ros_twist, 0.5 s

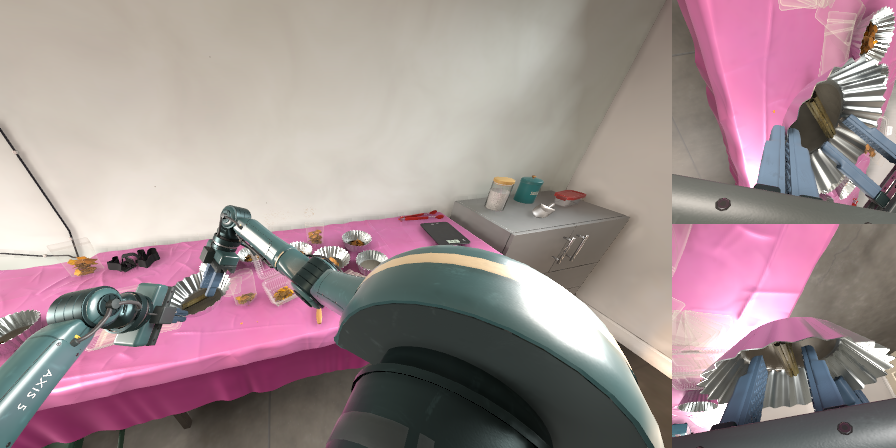R 612 -280 180, 14 54 -83, -97 26 1, 34. L 579 -190 182, 26 -52 -81, 35 -73 59, 2. Camera 76 -78 634, 45 -74 -49, -85 -52 0

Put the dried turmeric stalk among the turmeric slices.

right_twist: {linear: {x: 0.005, y: 0.018, z: -0.038}, angular: {x: 0.00, y: 0.00, z: 0.01}}
right_gripper: {position: 0.034}
left_twist: {linear: {x: 0.000, y: 0.000, z: 0.000}, angular: {x: 0.00, y: 0.00, z: 0.00}}
left_gripper: {position: 0.000}
